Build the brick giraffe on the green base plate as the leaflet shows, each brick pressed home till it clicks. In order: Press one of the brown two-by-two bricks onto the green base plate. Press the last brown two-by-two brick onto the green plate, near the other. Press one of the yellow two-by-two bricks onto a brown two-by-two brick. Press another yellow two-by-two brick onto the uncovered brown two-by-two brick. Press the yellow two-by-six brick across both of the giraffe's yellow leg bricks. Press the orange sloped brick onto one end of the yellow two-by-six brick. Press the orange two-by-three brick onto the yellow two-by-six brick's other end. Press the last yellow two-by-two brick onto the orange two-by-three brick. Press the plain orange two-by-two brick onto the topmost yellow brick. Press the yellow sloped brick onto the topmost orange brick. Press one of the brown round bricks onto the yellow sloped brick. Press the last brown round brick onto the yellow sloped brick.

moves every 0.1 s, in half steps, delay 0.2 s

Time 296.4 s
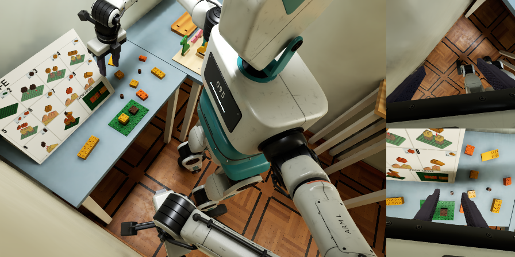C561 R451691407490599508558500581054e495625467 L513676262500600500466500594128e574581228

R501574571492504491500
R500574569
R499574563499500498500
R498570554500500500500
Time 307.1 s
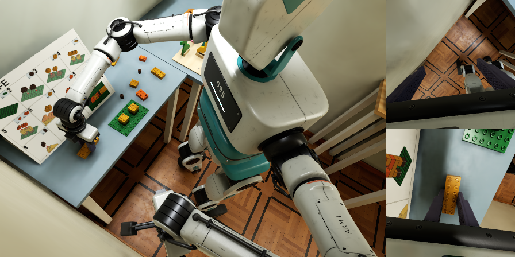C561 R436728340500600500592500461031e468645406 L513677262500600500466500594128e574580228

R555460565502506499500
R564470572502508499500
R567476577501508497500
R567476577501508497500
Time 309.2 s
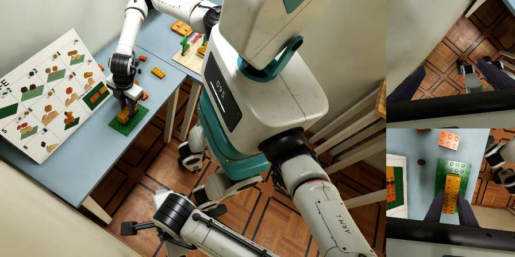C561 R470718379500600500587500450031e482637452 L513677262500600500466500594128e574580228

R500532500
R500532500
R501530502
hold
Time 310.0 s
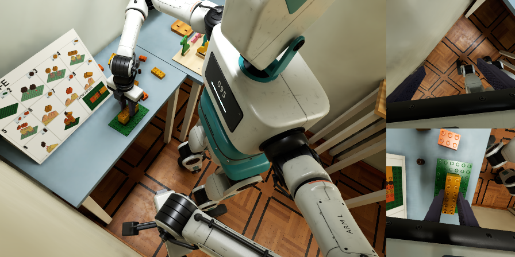C561 R470720379499600500587501450031e481637451 L514677262500600500466500594128e574580228

hold
hold
R500518500
R500504500500500500515
R500502500
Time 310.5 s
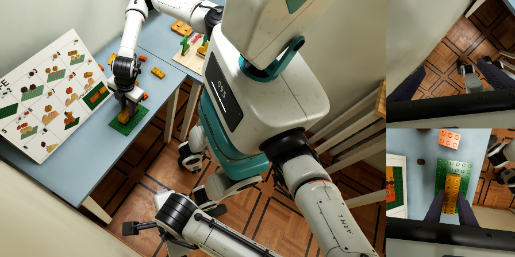C561 R470720379498600501586502450031e481637451 L514676262499600500466500594128e574580228

R500500500
hold
hold
hold
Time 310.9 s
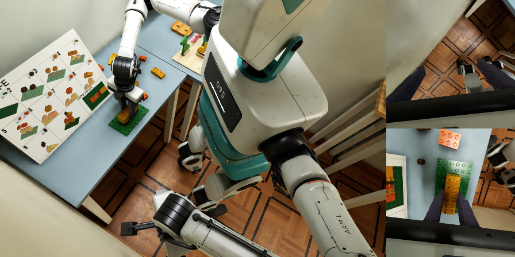C561 R469720379498600501586502450036e481637451 L513676261500600500466500594128e574581228

hold
hold
R502482503
R506462510500500500508
R515450535500498500500
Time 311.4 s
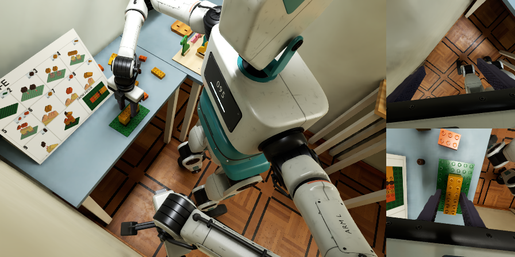C561 R470720379498600501586502450046e481637451 L513676262500600500466500594128e574580228

R530448561499494498500
R537456582499492498500
R538466591502492499500
R530482598502490499500
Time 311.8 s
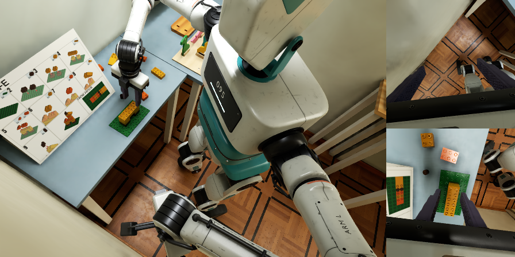C561 R474709388498600500588502452054e487632459 L513676262500600500466500594128e574581228

R521494603501490497500
R512506606501490497500
R500516606502490499500
R492524603502490499500e587480529
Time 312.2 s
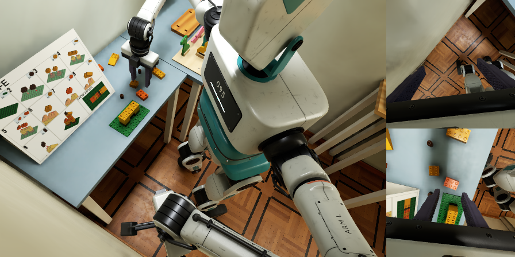C561 R480705410499600500591501458054e509625476 L513676262500600500466500594128e574581228

R489526603502490499500
R486528602500490500500
R486530602499490498500
R486530602502490499500
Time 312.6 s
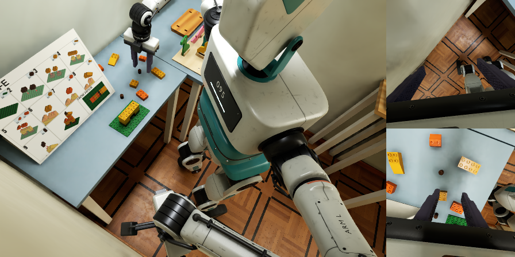C561 R478711435499600500594501466054e532619482 L513676262500600500466500594128e574581228

R488530601502490499500e523496501
R489534594502492499500e517502502
R488536580
R494536554501498502500
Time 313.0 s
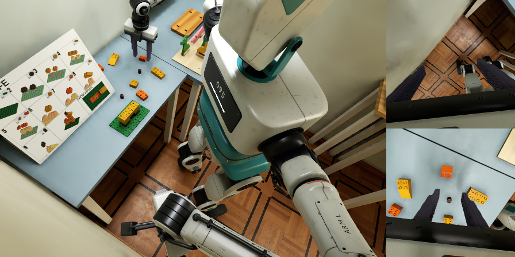C561 R476717455501600500596499472054e537617483 L513677262500600500466500594128e574581228

R497534527
R498518508
R498506501
hold
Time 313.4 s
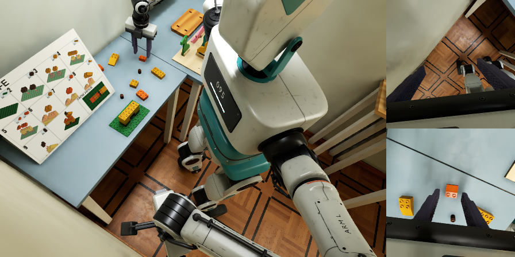C561 R474725465500600500596500474054e536618483 L513676262500600500466500594128e574581228

hold
R503514498
R504528495
R502530496
R500522500
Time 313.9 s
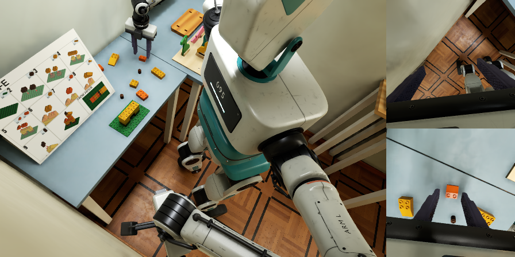C561 R475727464500600500596500474054e535618483 L513676262500600500466500594128e574581228

R500512500
hold
hold
R500500500500500500467
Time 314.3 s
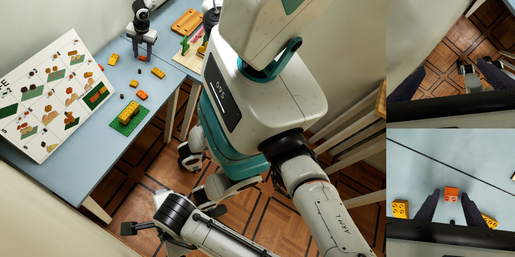C561 R475731464500600500596500473054e533619482 L513676262500600500466500594128e574581228

hold
hold
hold
hold
hold
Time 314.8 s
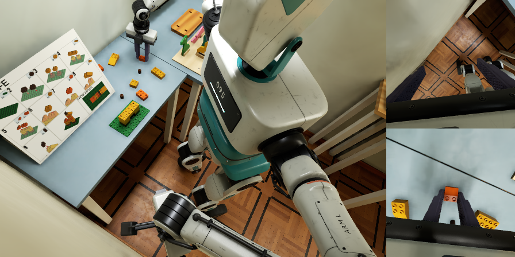C561 R475731464500600500596500473031e533619482 L513676262500600500466500594128e574581228

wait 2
R501480497
R501460490500496500500
R496454465500478500500
R493458439499458498500
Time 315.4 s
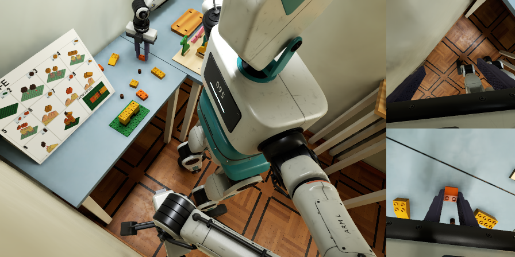C561 R475728464500600500596500474031e534618483 L513677262500600500466500594128e574581228

R492468429501440497500
R493480426500430500500
R494486425500426500500e469516497
R494486428500424500500
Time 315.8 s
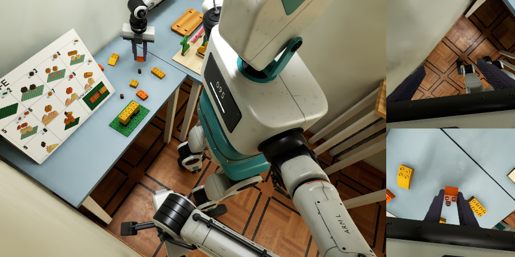C561 R474720451500600500600500509031e533618482 L513677262500600500466500594128e574581228

R492486429500424500500
R494488428499426498500
R494488428499426498500
R494488428497426499500
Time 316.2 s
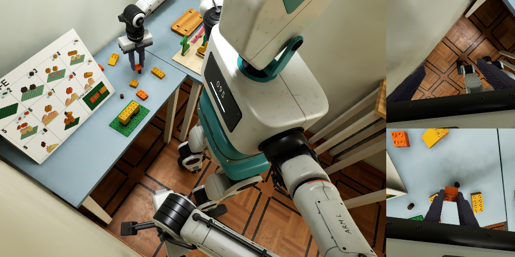C561 R472717435500600501579500562031e526621481 L513677262500600500466500594128e574580228

R493486426498426501500
R493486426500426500500
R494486428500426500500
R494486428500426500500
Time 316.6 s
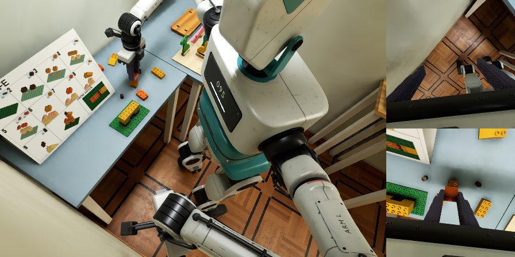C561 R471714419500600500533500594031e515624478 L513677262500600500466500594128e574580228

R493486426498424501500
R493486426498424501500e437508458
R494488428500426500500e438504455
R492486429500426500500e441508453
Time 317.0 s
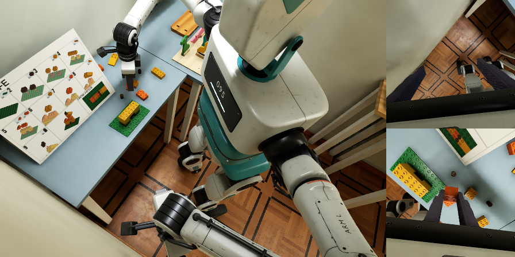C561 R469710401500600500470500595031e498629469 L513677262500600500466500594128e574581228

R493486426500426500500
R492488424500428500500
R492494422500444500500
R493500423498462501500
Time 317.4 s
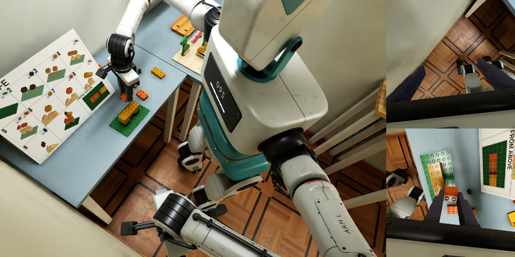C561 R468708387500600500428500570031e488630461 L513676262500600500466500594128e574581228

R495510447498480501500
R497518474
R498516492
hold
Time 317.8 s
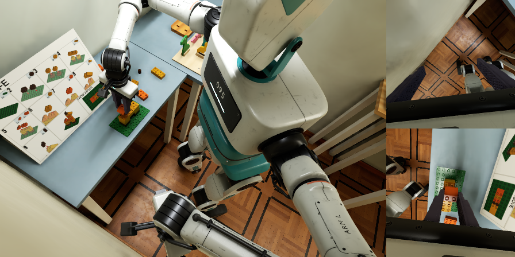C561 R466709373500600500413500550031e478632448 L513677261500600500466500594128e574581228

hold
hold
R503510498
R507518496
R504518495
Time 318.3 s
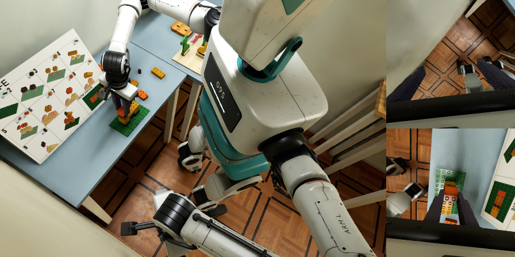C561 R466710373500600500413500550031e478633447 L513677262500600500466500594128e574581228

R502512499
R500510500
R500510500
R500516500
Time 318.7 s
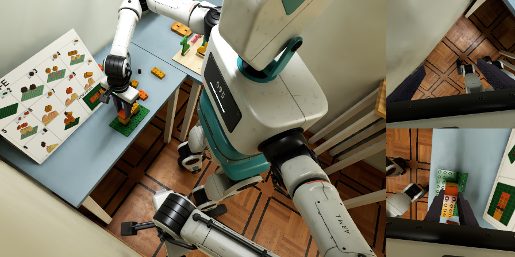C561 R467714372500600500413500550031e477635446 L513677262500600500466500594128e574581228

R500526500
R500522500
hold
hold
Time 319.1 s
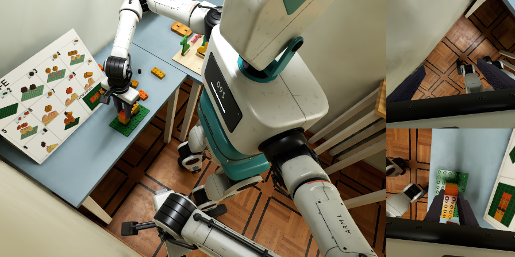C561 R467715372500600500414500550031e477635446 L513676262500600500466500594128e574581228

R500512500
R500502500500500500515
R500500500
hold
hold
